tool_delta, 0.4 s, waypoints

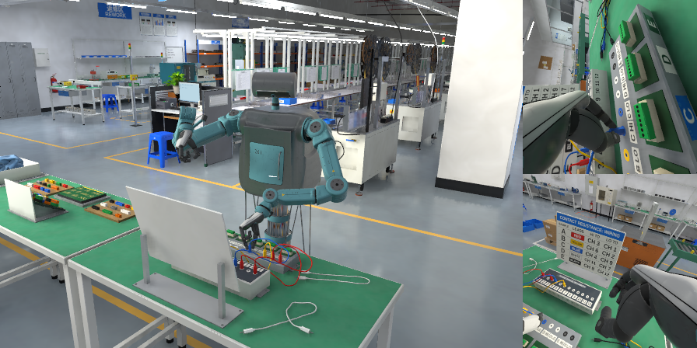R -284 448 1683, 44 88 -16, -58 14 -81, 11, tips 17 29 106, 17 66 108, 6 44 74. L -42 773 1558, 9 82 -56, 99 -2 13, 0, tips 13 -37 124, 16 -58 126, 6 -45 63. Base. Camera 832, 0 28 96, 100 -1 0

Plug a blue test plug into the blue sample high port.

R500500500500500500501t500499500i500500500m500500500 L500501502499500500505t501504499i500496499m500500500
